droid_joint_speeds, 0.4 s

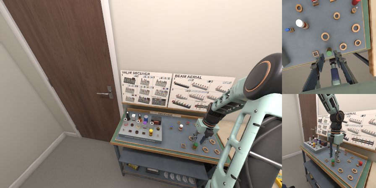R joints 26 27 5 116 -3 38 -19, 429 -160 99, -1 1 -100, 0 -100 -1, 41. Torso joints 377. Base. Camera 8 151 713, 82 15 -55, 18 -98 0

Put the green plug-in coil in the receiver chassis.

[0.01, 0.00, 0.00, 0.00, 0.00, 0.00, -0.01, 0.71, 0.000, 0.000, 0.000, 0.000]
